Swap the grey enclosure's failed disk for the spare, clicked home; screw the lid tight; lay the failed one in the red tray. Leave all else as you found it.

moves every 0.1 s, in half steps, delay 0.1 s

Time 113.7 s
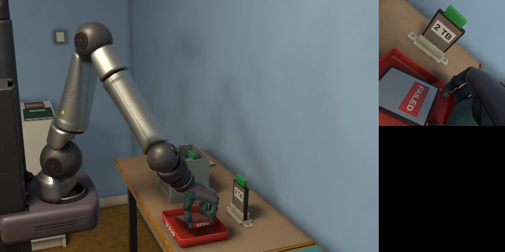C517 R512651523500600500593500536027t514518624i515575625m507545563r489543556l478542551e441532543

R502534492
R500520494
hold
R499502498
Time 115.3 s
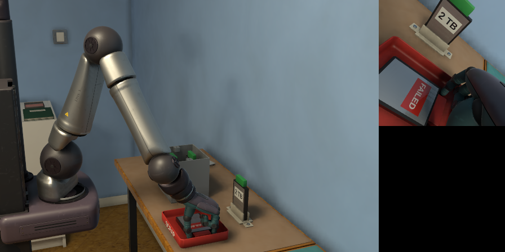C517 R513657521500600500593500537038t515510624i515583626m507544569r490541560l478540555e447535541

R498406500502464492500l500500502
R496372499501440486500r500500502
R497356503502422482500l500500501
R505358512501410480500
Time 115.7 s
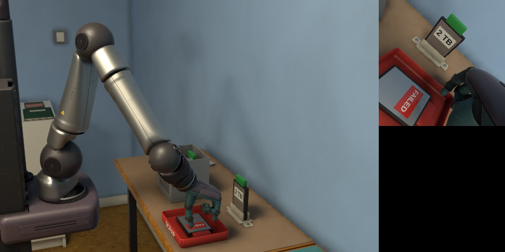C517 R513645521504600501586496552037t515511624i515583626m507544574r490541564l478539559e440532542

R520376528498404477500r500499501
R541400549496402476500
R562430573492402473500
R582460593490404473500
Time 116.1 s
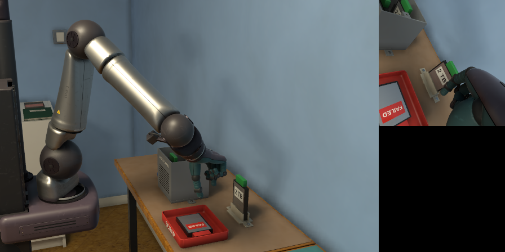C517 R518622526517598505541488590037t515511624i515583626m507544574r490540566l478539559e439532541

R593482606488408472500
R598494613486412472500e588538510
R588504602486422474500e583538515
R568512581487434476500
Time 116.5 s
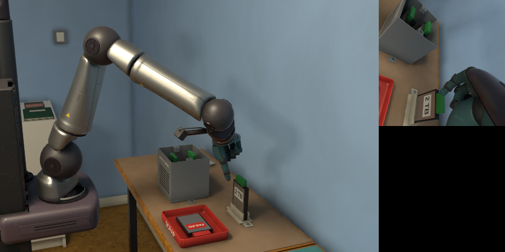C517 R531618541526596510495492600037t515511624i515583626m507544574r490540566l478539559e449536541

R543514552492454484500
R520510526
R506504510499490496500
hold
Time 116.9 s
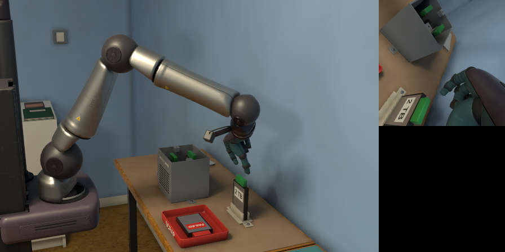C517 R541620552533594513464499593037t515511624i515583626m507544574r490540566l478539559e458540542

hold
hold
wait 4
R497522497500502500500
R495542495
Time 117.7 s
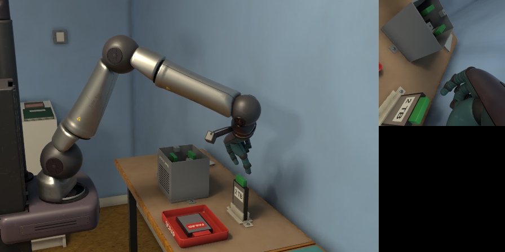C517 R541621552533593513463500593037t515511624i515583626m507544574r490540566l478539559e458540542

R495552497500502500500
R497544497
R498534500
R498524500t500505500i500495500
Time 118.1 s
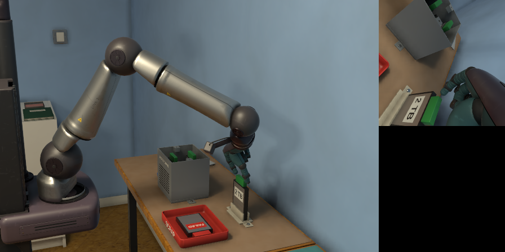C517 R541628552533593513464500593037t515511624i515583626m507544574r490540566l478539559e460541542

R498514500t500512500i500489500
R498506500i500488500
Rt500511500i500489500
Rt501507499i501491498r500500499
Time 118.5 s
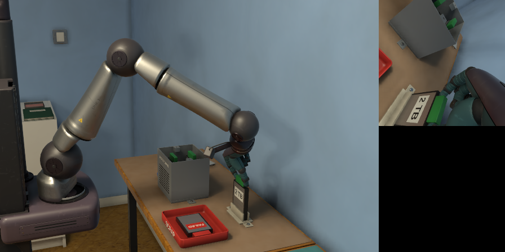C517 R541630552533593513464500593028t514517625i515576626m507544574r490540566l478539559e461542542

Rt502517496i502482495m500500497r500500497l501500497
Rt503526493i504474492
Rm500500497r500500497
Rt502527493i503473493m500500497r500500497l501501497
R498488500m500500497
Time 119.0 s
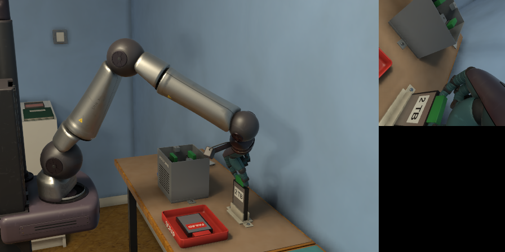C517 R541631552533593513464500593026t515518624i516575625m507544571r490540563l479539557e461542542

R498468500m500500497r500500497
R498440500m500500497r500500497l500500498
R498416500
R498390500m500500497r500501497l500500498
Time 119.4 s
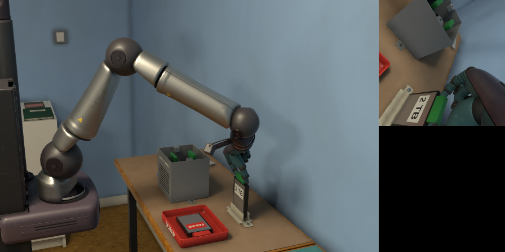C517 R541625552533593513464500593026t515518624i514575625m507544567r490540559l479540553e459541542

R496368501
R487356511
R470356528m500501498r499501499l500501499
R446378550
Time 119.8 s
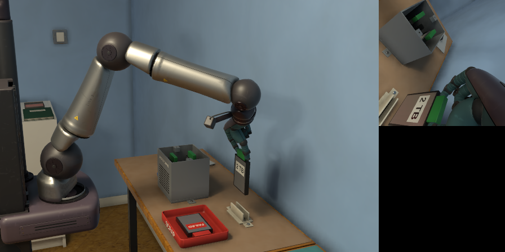C517 R541607552533593513464500593026t515518624i514575625m507544564r491541557l479540552e454538542

R421410577
R400448597r500502499l500501499
R389474606
R386490610
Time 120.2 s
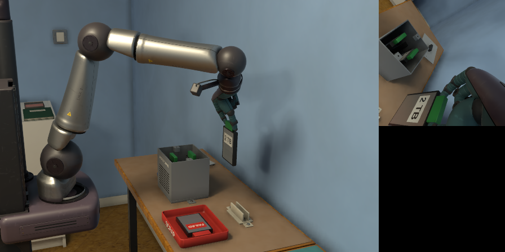C517 R528590565534593513464500593027t515518624i514575625m507545563r490542556l478541551e435530547

R386496610
R386500610
R389500606
R404510589
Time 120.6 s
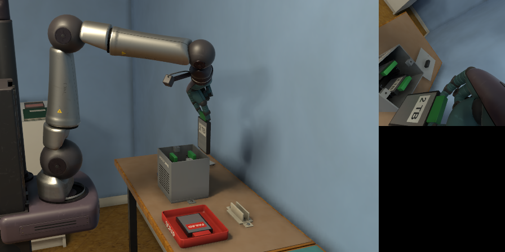C517 R509590584534593513464500593027t515518624i514575625m507545563r490543556l478542550e417528548

R430524565
R458530537
R482522516
R493510504
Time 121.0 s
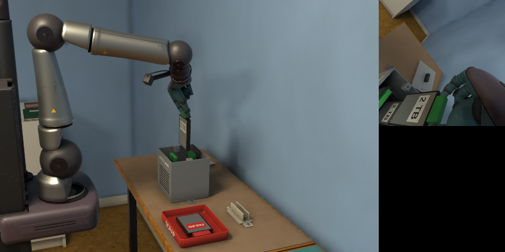C517 R499593594534593513464500593027t515518624i514575625m507545563r490543556l478542550e410528547

hold
hold
hold
Rt500526493
hold
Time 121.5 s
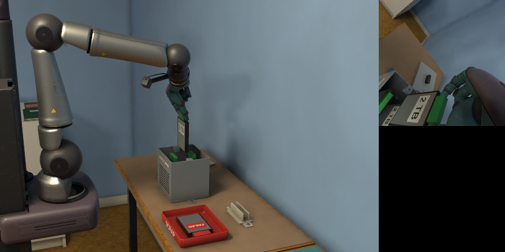C517 R498594595533593513464500593027t515518624i514575625m507545563r490543556l478542550e410528547

R500498498
hold
R500498498
hold
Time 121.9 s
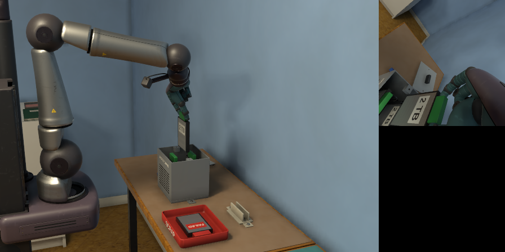C517 R498594595533593513464500593027t513518624i514575625m507545563r490543556l478542550e410528547

hold
R499518496500502502500
R498538493501504502500
R498558493
R497566495
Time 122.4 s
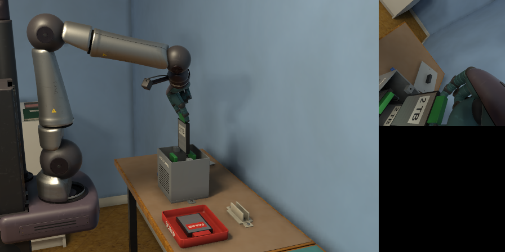C517 R498597595533594513465500594027t513518624i514575625m507545563r490543556l478542550e410528547

R497558497
R499546498t503526494
R499532498
R499526498
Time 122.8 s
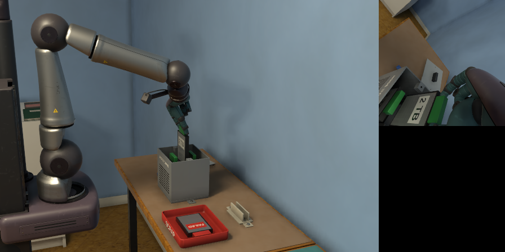C517 R498607594533594513466499594027t513518624i514575625m507545563r490543556l478542550e413528547

R499524498
R498522500
R498516500
hold
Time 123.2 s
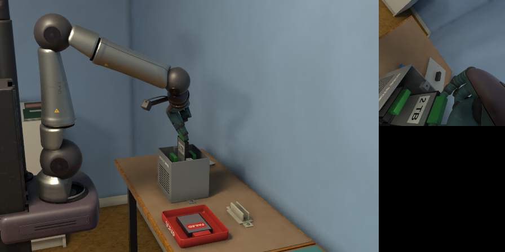C517 R498611594533594513466499594027t514518624i514575625m507545563r490543556l478542550e415528547

hold
hold
R499524498
R499548498
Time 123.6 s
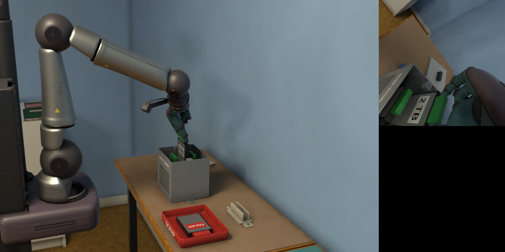C517 R498613594533594513466499594027t514518624i514575625m507545563r490543556l478542550e415528548

R499570498
R500572498
R499562498
R499548498
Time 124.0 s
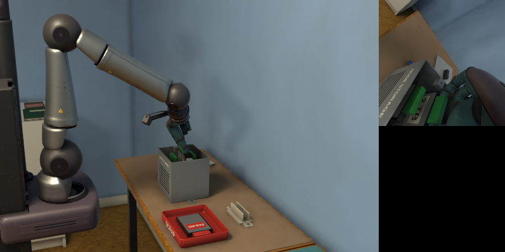C517 R498623594532594513466499594027t514518624i514575625m507545563r490543556l478542550e420528548

R499532498
R499524498
R499520498
R499518498
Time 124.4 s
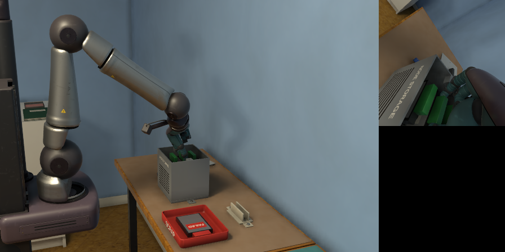C517 R498629594533594513466499594027t513518624i514575625m507545563r490543556l478542550e424528549

R499522498
R500526498
R500526498
hold
